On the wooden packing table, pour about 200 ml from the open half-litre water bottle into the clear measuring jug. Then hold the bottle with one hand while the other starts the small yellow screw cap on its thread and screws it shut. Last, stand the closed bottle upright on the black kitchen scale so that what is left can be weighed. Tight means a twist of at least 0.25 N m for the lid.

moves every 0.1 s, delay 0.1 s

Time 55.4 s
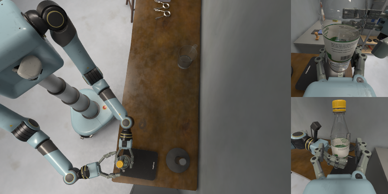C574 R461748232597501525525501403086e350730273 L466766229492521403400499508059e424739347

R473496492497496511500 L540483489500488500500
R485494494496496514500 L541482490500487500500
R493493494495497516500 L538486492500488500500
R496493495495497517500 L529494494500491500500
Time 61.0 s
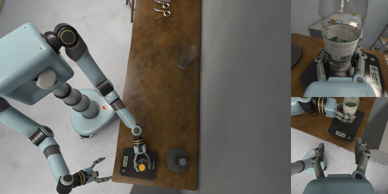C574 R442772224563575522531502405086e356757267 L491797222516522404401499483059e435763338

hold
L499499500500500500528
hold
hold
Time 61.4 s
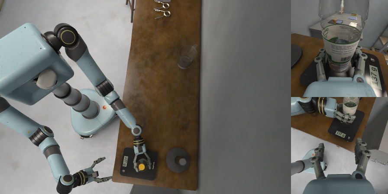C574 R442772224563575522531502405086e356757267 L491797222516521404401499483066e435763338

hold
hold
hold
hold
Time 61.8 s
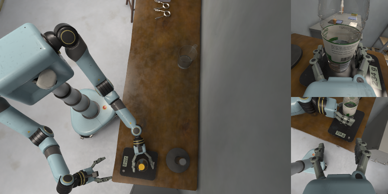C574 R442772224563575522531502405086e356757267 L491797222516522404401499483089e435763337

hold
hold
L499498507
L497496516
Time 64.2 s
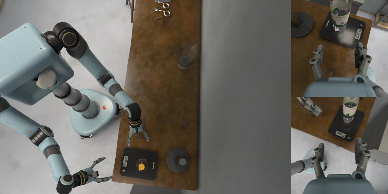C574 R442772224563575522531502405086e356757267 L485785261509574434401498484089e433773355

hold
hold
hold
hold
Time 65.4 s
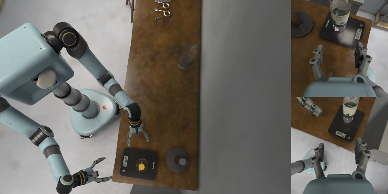C574 R442772224563575522531502405086e356757267 L485785261509574434401498484089e433773355

done
